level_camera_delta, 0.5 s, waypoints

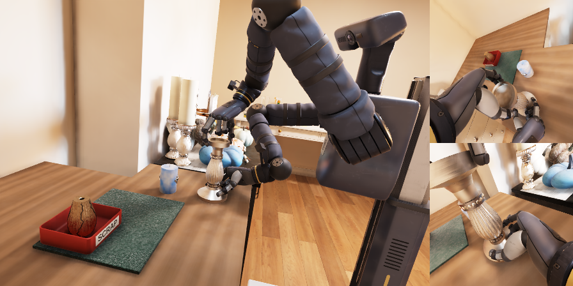R 41 370 798, -73 56 -38, -46 0 89, 41, tips 18 8 125, 17 84 126, 6 44 66, -10 42 58, -22 41 53. L 34 205 794, 0 100 0, 85 0 53, 72, tips 15 -3 124, 24 -90 125, 6 -90 125, -10 -40 66, -22 -40 59. Camera 397, 3 26 97, 99 -11 0

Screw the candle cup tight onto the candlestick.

R500505500500500499485t496507500i498495500m500500500r500500501l500500500 L499501499500480499478t502471497i499516500m500514498r500500497l501500498
